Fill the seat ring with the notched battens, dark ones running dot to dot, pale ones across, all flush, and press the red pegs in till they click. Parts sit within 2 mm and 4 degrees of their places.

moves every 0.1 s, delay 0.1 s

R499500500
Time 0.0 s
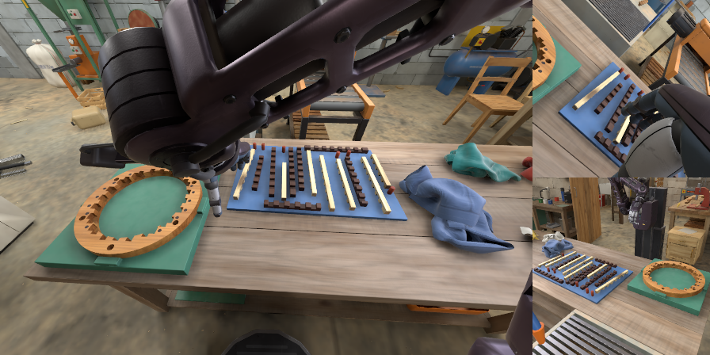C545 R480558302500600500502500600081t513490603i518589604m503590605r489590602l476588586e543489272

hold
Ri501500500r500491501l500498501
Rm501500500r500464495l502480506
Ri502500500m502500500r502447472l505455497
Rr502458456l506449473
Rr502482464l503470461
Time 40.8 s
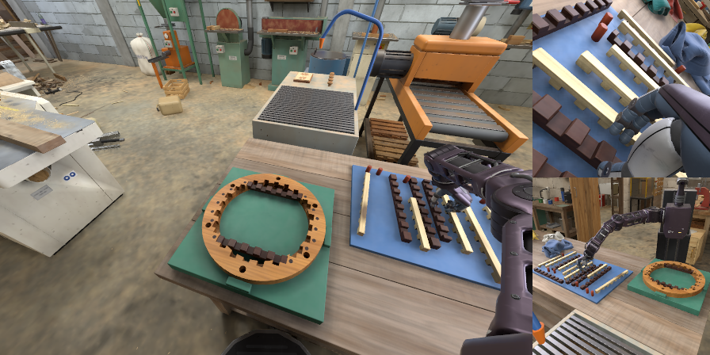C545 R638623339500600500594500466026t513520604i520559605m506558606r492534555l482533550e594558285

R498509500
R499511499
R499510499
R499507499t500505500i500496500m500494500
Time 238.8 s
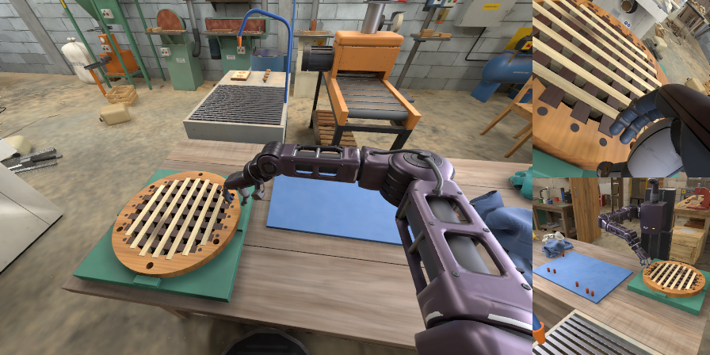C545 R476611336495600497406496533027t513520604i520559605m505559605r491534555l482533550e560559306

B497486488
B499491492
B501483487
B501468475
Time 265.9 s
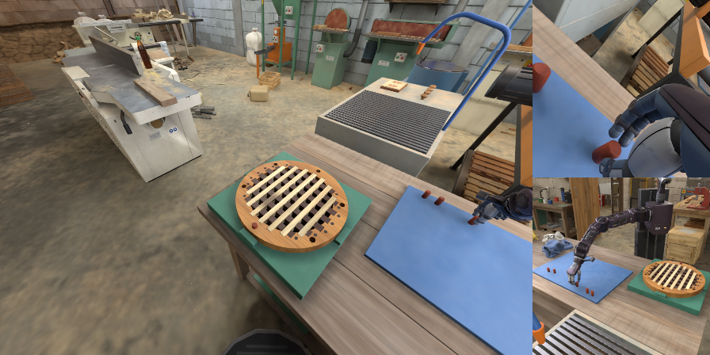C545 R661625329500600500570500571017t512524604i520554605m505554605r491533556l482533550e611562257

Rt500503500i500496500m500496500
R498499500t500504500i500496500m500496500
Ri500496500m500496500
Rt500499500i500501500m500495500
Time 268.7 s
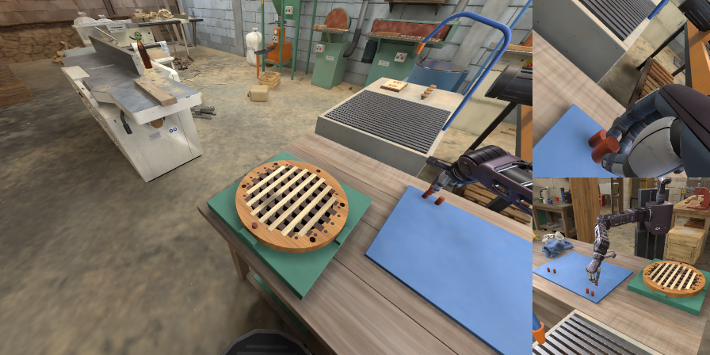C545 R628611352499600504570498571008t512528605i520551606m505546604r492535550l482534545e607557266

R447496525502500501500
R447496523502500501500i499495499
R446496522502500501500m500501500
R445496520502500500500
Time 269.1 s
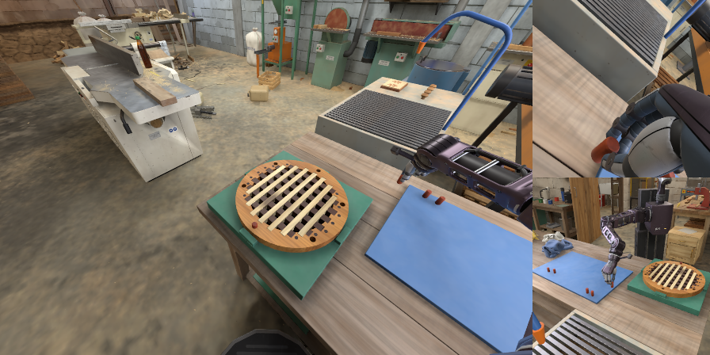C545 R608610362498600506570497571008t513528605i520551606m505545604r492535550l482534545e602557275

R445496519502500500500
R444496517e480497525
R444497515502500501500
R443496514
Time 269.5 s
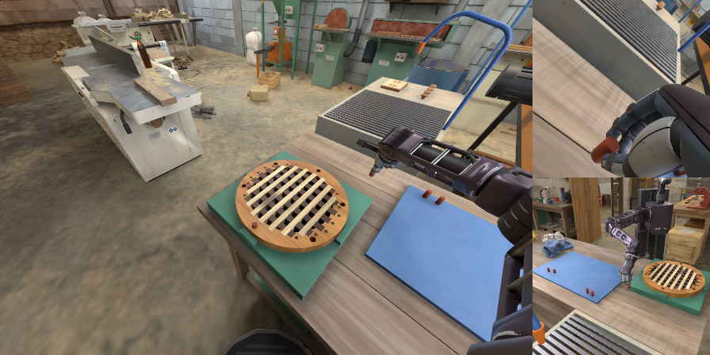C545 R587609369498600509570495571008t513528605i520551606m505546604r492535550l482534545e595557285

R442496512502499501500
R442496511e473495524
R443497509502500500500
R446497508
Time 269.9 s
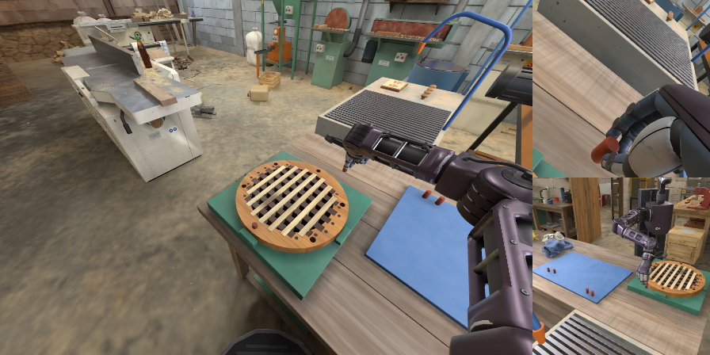C545 R564608374497599511570494571008t513528605i520551606m505546604r492535550l482534545e584556294

R453500505501500500500
R464501503
R473503502501500501500
R483503501
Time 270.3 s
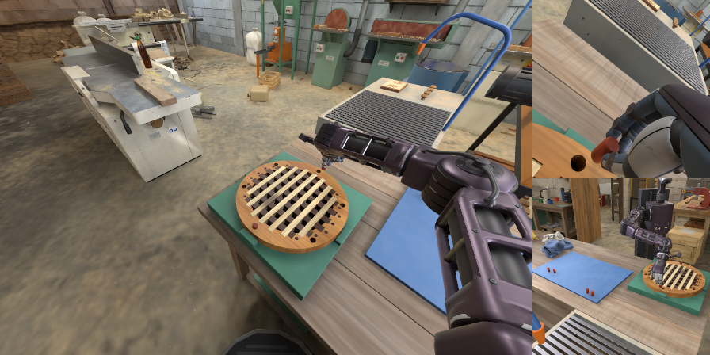C545 R549609376497599512570493571008t513528605i520551606m505546604r492535550l482534545e576558300

R492502500501500500500
hold
hold
hold
R499499499
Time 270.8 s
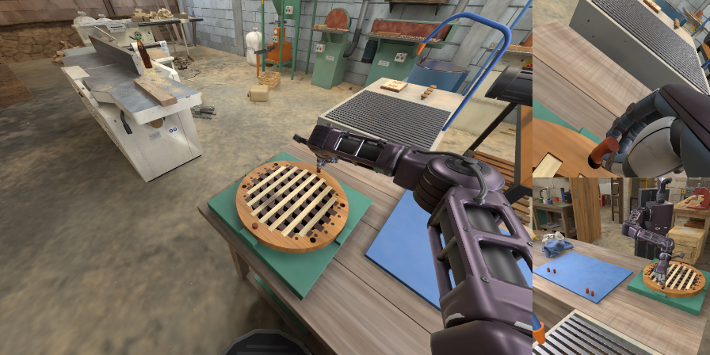C545 R548610376497599513570493571008t513528605i520551606m505546604r492535550l482534545e574558300

hold
hold
R500499499
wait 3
R499501498499500500500
R499503498e498497502
R499503498499500500500e499494501
R499501499e499493501
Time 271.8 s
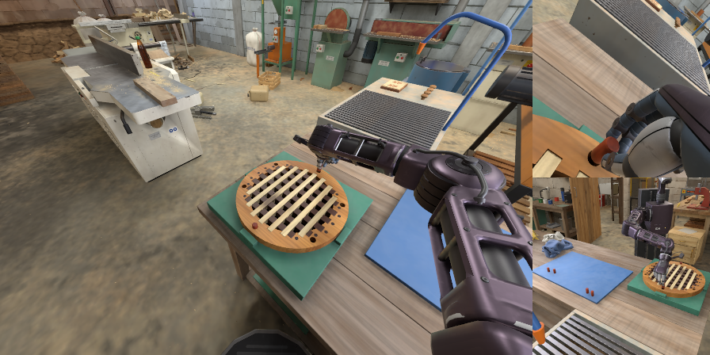C545 R548610376497599512570494571008t513528605i520551606m505546604r492535550l482534545e574556300

R499501499t501504499i499495498e499497500
R499503499e499496501
R499506499e498497501
R499506499e498497502
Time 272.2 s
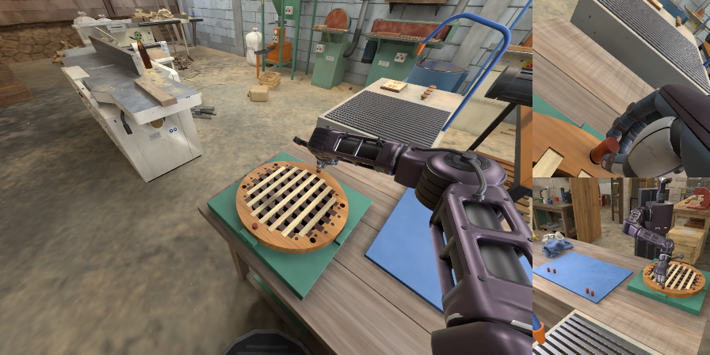C545 R548612376497599512570494571008t512528605i520551605m505546604r492535550l482534545e574556301

hold
R499501499
hold
hold
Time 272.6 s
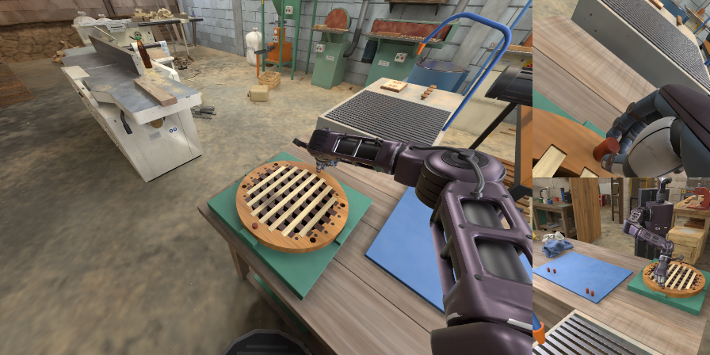C545 R548613376497599512570494571008t512528605i520551605m505546604r492535550l482534545e573555301

hold
R500501500t502509497i499493498m500498499
R500504500t502510497m500497499r500501499l500501499e499499501
R500506500t502510497i499492497r500501498e498498502
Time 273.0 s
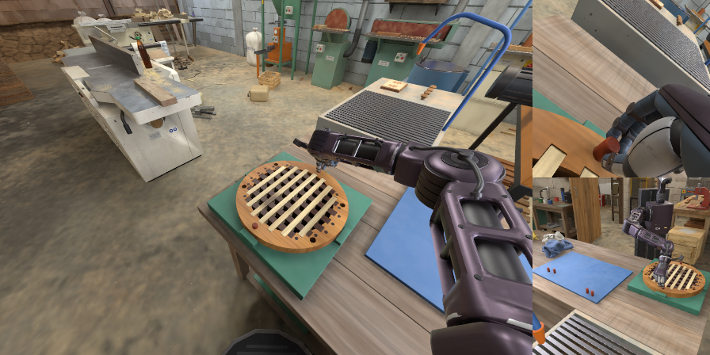C545 R548614376497599512570494571006t512529604i520551606m505545604r492535550l482534545e573555301

R499507500t502510497i498490497m500497499l500501498e498498501
R499506500t503513496i498489496e499500501
Rt503515495i497488496m499497499r500500499e499501500
Rt504517494i497487495m499496498
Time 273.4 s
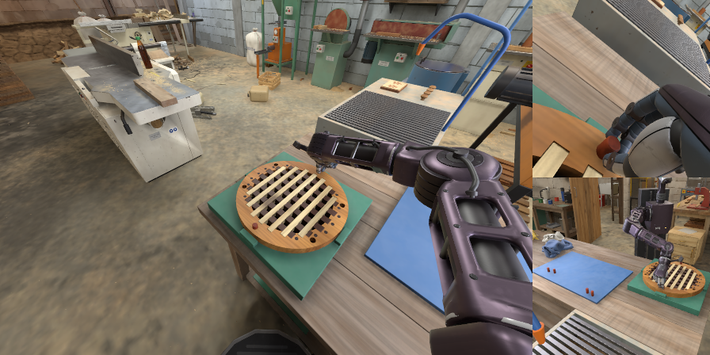C545 R548616376497599512570494571005t512529604i521551605m505542603r492536548l482535543e572555301

Rt504519493i497486495
Rt505521491i497484493m500497498
R500501499t503511496i498492497m500500499
Rt500499500i500499500m500501501
Rt500497500i500502500m500504501
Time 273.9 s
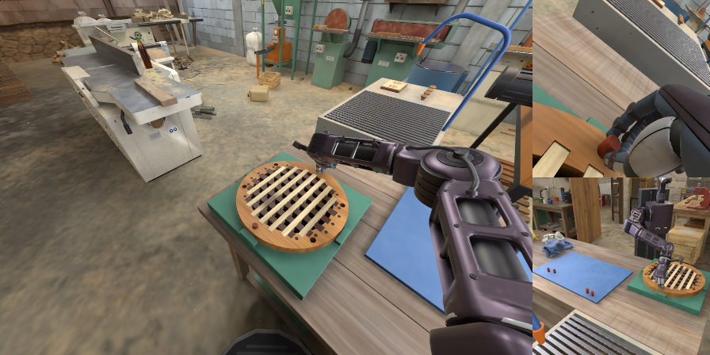C545 R548616376497599512570494571004t511530604i520552606m504540601r492536547l482535543e573555301

Rt500495500i500504500m500506501
Rt501493500i500506499m500511502r500500501l500500501
Ri500503499m500511502r500498503l500500503
Rt501497500i500501500m501509502r500498505l500499503
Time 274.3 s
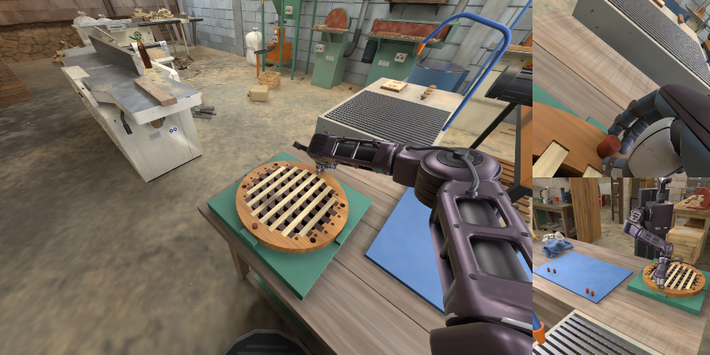C545 R548616376497599512570494571019t512523604i520557605m505551604r492535549l482535544e572555301

Rr500500504l501498505
R499495499r500500502l501498503
R499487499m500501501r500500502l500500501
R499482500m500501501l500500502
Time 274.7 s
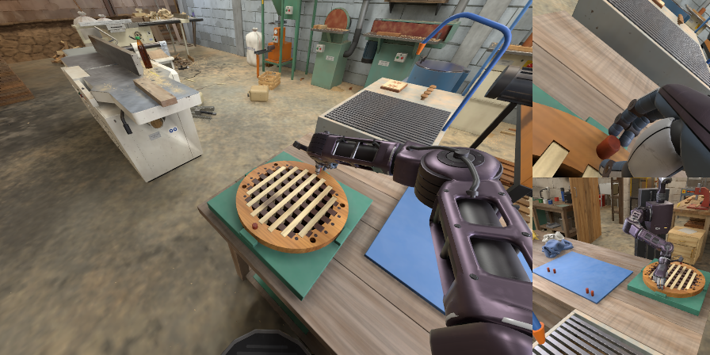C545 R548615376497599512570494571022t512522604i520557605m505555605r492534553l482533548e573554301

R500484502r500500502
R501490504l500500501
R503495507r500500501
R504498507
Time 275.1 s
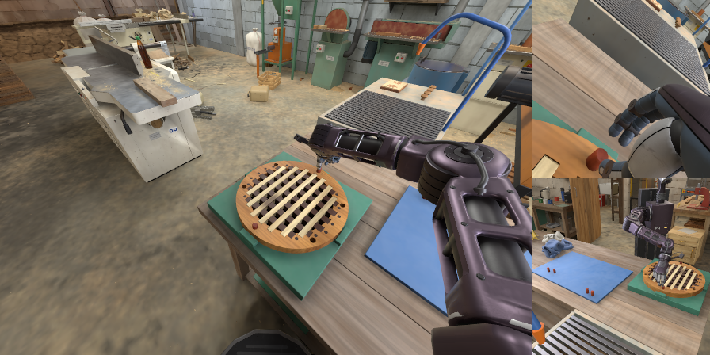C545 R549610378497599512570494571022t512522604i520557605m505556605r492534555l482533550e573552301

R503501506
R501503503
R500504501
R500505500
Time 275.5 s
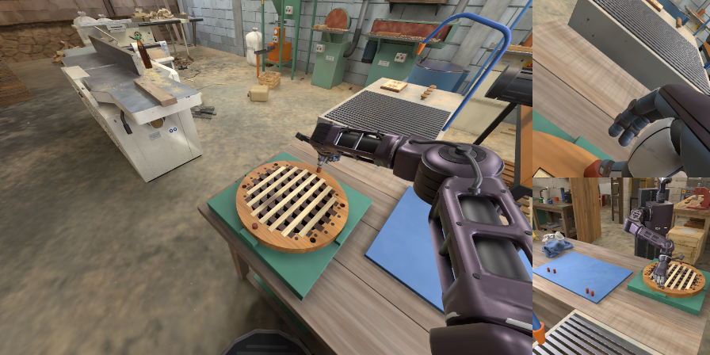C545 R550611379497599511570494571022t512522604i520557605m505556605r492534555l482533550e572553302

R500506499
R499507499t500500501
R499510499e499503501
R500512500e499504501
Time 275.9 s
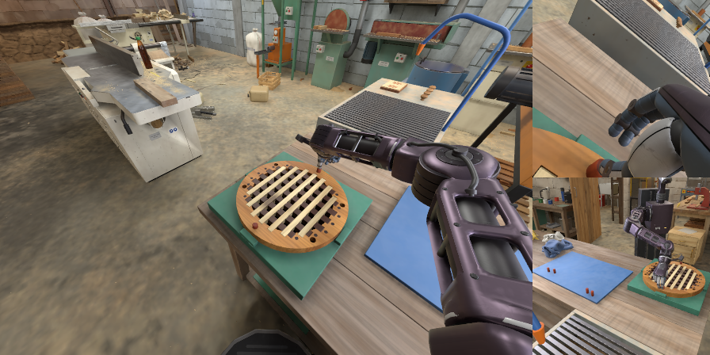C545 R550613380497599512570494571021t512522604i520557605m505556605r492534555l482533550e571555303

R500514500t501500501e498504501
R500514500
R500512500
R500509501
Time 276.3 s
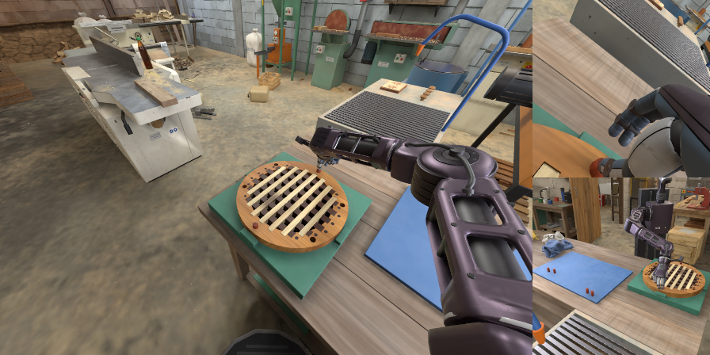C544 R550614380496599512570494571020t512524604i520557605m505556605r492534555l482533550e571555303

R501503501
R501500501t501498501
Rt501498500
hold
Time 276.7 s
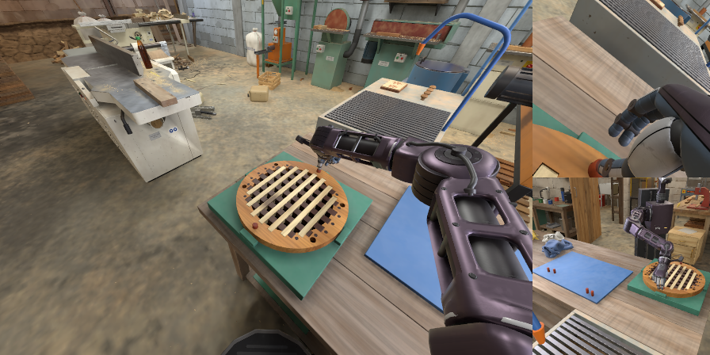C545 R550613379497599511570494571022t513522605i520557605m505556605r492534555l482533550e571554302

hold
hold
R499498499
R499495498500500500500
R497495497
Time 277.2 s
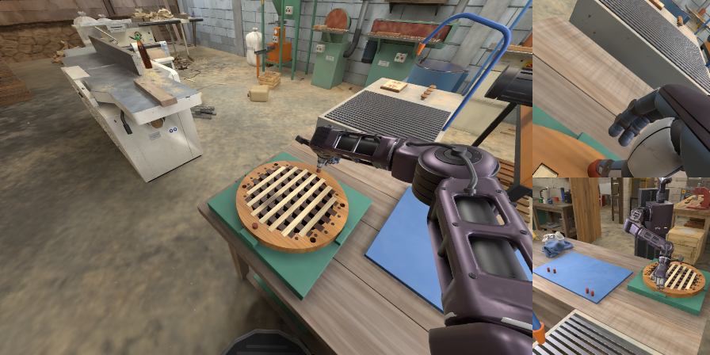C545 R550613379497599511570494571022t513522605i520557605m505556605r492534555l482533550e571554302

R495496495t499501500
R493500493
R493502493
R494506495
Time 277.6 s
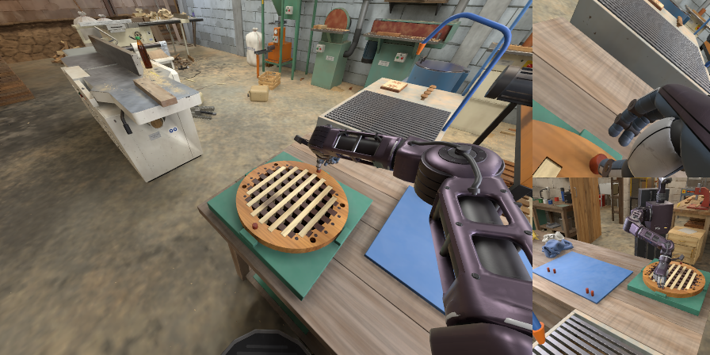C545 R548613377497599512570494571021t513522605i520557605m505556605r492534555l482533550e572553302

R497509497t500505500i500494500m500494500
R498509498
R499507499t500505500i500494500m500494500
R499504499t500500499i500494500m500494500
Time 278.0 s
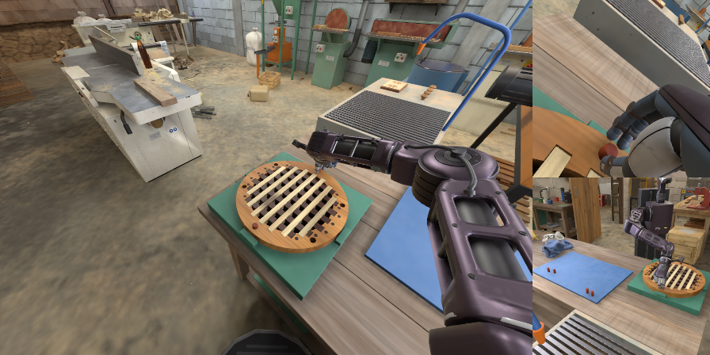C545 R547616377497599511570494571013t513526605i520551606m505550606r492534555l482533550e572555302

Rt500500499i500494500m500494500
Rt500502499i499498499m500499499
Rt501508498i499498498m500498498
Rt501509498r500500498l500500498
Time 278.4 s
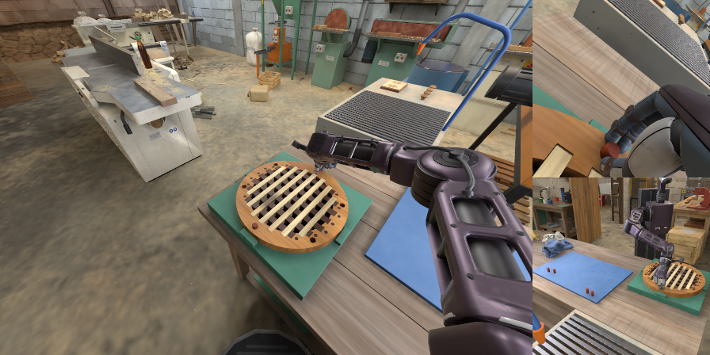C545 R547616377497599511570494571011t513525604i520549605m506548605r492534555l482533550e571555302

Ri499497499
R499498499t500507499r500500498
R499497500i499496499r500500498l501500498
R499496500r500500498
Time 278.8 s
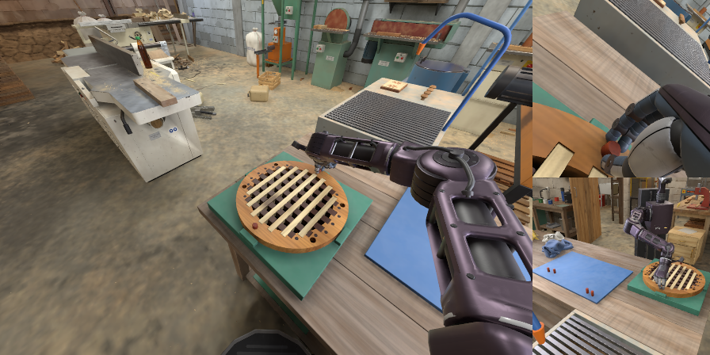C545 R547616377497599511570494571010t512526605i520549606m506548605r492534552l482533547e571555302

R499496499
R499496499t501507498r499501498l500501499
hold
hold
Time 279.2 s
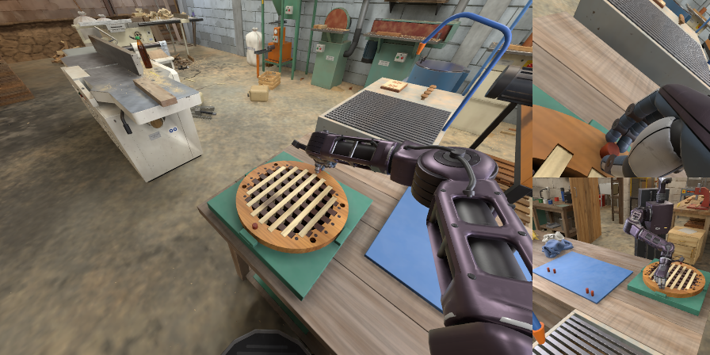C545 R547616377497599511570494571010t512526605i520549605m506548605r491535550l482534546e572555302

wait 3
Rt500504499i500499500
R500499499t500501500m500499500
R504494498t500499500i500501500m500501500
R510489497t500497500i500503500m500504500
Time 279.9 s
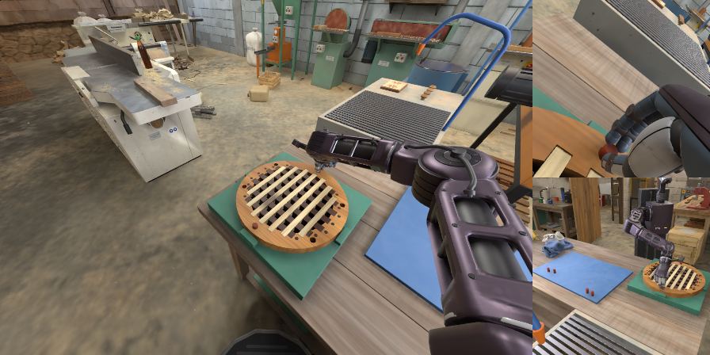C545 R547615377497599511570494571008t513527604i520548605m506548605r491535550l482534545e572555302

R521489495499500500500t500495500i500506500m500506500
R532491492t500494500i500509500m500509500r500500502l500499502e522493488
R543495490498500499500i500508500r500499504e527493483
R550498488498500499500l500499503e530494479
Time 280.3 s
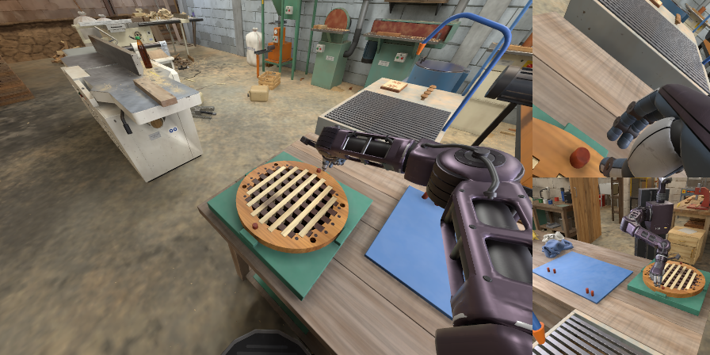C545 R557612375497599510570495571021t513522604i520555605m506556605r491534551l482534547e580552297

R554501487498500499500
R554501487t500499500r500500502l501499502
R554502487498500499500l501500501
R555502488
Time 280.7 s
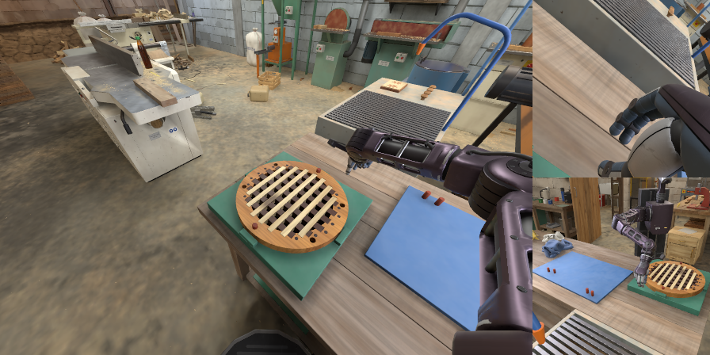C545 R578612370498600508570496571025t513521604i520559605m506558605r491534555l482533549e591552288

R554502488498500499500
R554502487498500499500e517502482
R554501487498500499500e514499484
R555501487
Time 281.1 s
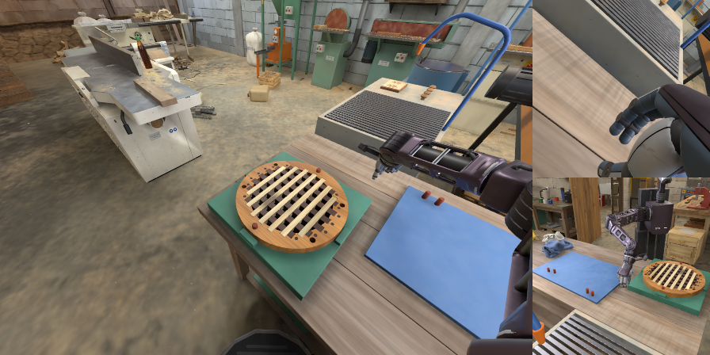C545 R599613365499600505570498572026t512520604i520559605m506558605r491534555l482533550e598553280

R554502487498501500500
R554502487
R553502488498500499500
R552502488
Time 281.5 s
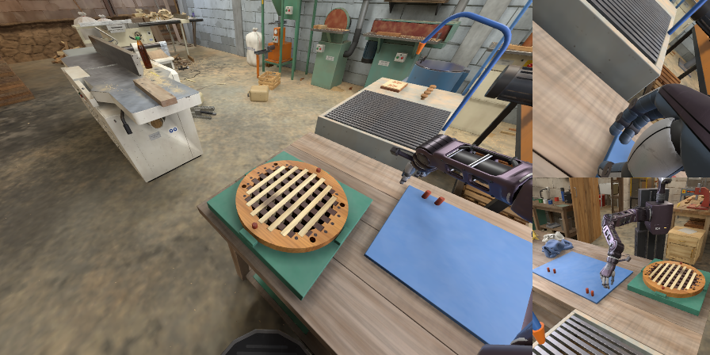C545 R621614360498600502570499571026t512520604i520559605m506558605r491534555l482533550e602555276

R546502489498500499500
R538503491
R526507494499500499500
R515509496
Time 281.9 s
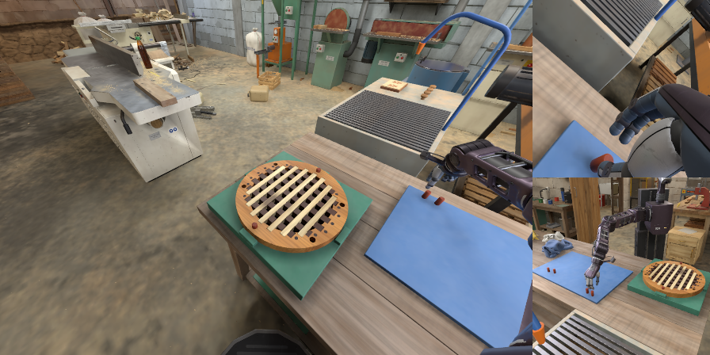C545 R639615356499600500570501571026t512520604i520559605m506558605r491534555l482533550e601558277

R506507498
hold
hold
R499499499
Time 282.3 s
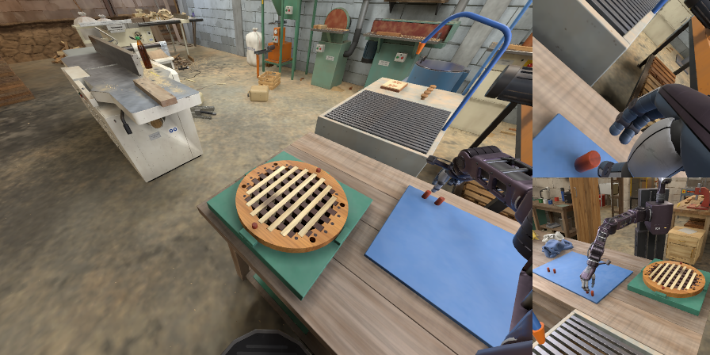C545 R641618356500600500570500571026t512520604i520559605m506558605r491534555l482533550e600560278

hold
hold
R495504498
R492509498
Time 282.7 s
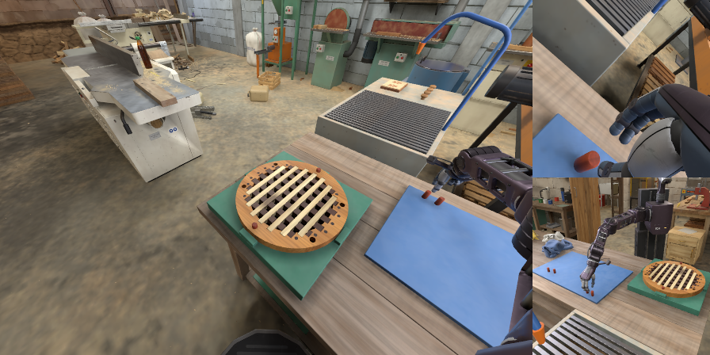C545 R641618356500600500570500571026t512520604i520559605m506558605r491534555l482533550e600560278

R493513498
R496513498
R498510499
R499506499t500504500i500496500m500495500
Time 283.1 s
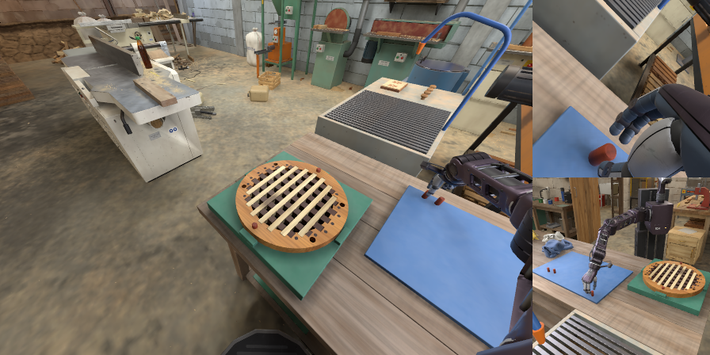C545 R640623356500600500570500571026t512520604i520559605m506558605r491534555l482533550e600562277

R499503499
R499501499t500504500i500496500m500495500
Rt500503500i500495500m500495500
Rt500503500m500495500
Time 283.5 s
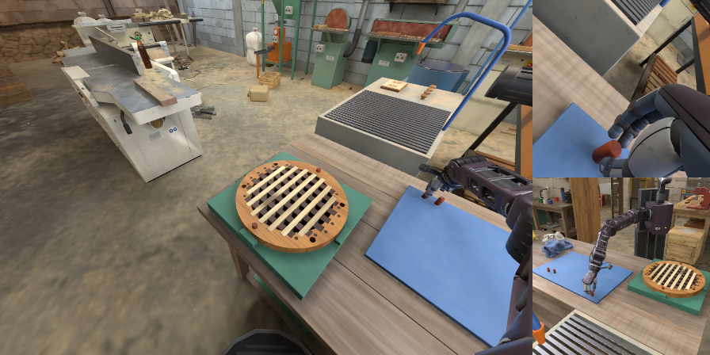C545 R640625356500600500570500571015t513525604i520553605m506552605r491534555l482533550e600563278

Rt500503500i500495500m500495500
Rt500504500i500495500m500495500
Rt500499500i500499500m500495500
Rt500504499i499498499m499499499
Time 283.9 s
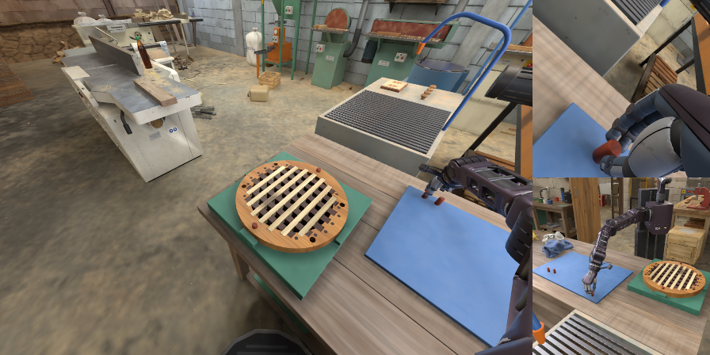C545 R640625356500600500570500571011t513525605i520550606m506547606r491534555l482533550e600563278

R499497499t501509497i499497498m499498498r500500499l500500499
R499494499t501512497i499496499m499498498r500500497l500500498
R498489499i499495498m500497498e502492501
R498486499i499494498m500496498r500500498l501500498
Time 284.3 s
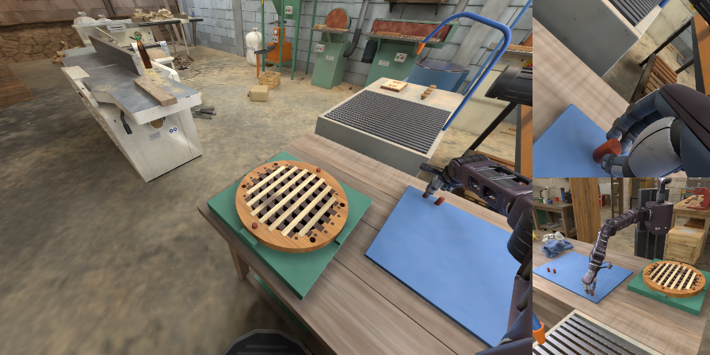C545 R640623356500600500570500571008t513528604i520551606m505547605r491534553l482533548e600561278

R498484499i499492497r500500498l501500498
R499483499t501510497i499493498r500500498
R499485499r500500498l500500498
R499488499r500500498
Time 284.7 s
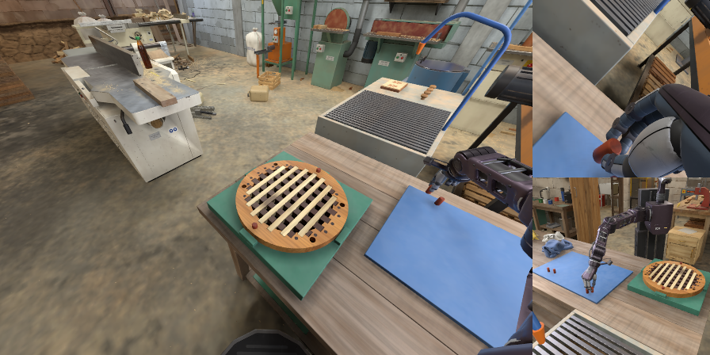C545 R640617356500600500570500571008t513528604i520550605m505546604r492534551l482533546e601558277

R499493499t501511497r500500498l500500498
Ri499493498r500501498l500501498
hold
hold
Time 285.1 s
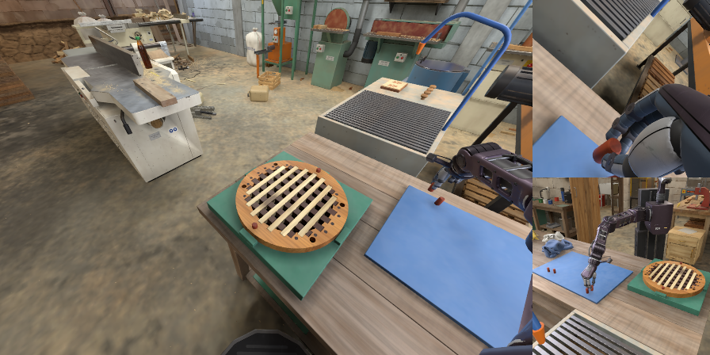C545 R640616356500600500570500571008t513528604i521550606m505546605r492534548l482534543e601557276

R492496500
R483493502i498492497r500501499l500501499
R472491505500499500500
R463492508501498500500
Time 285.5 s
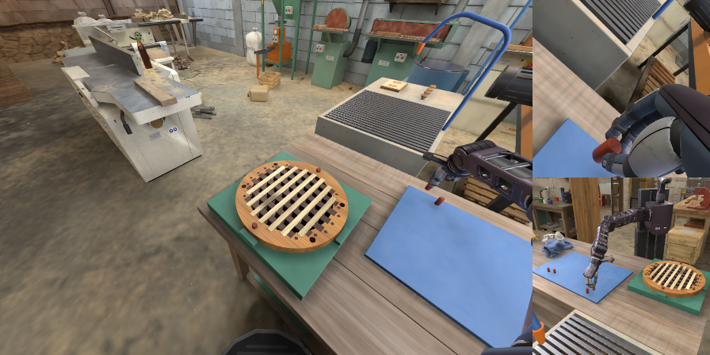C545 R634614357500600500570500572007t512528604i521550606m505546604r492535547l482535543e602556275

R453493510501497500500
R447492511501497500500e497491503
R444492512501497500500e494491508
R443492512501497500500e491492513
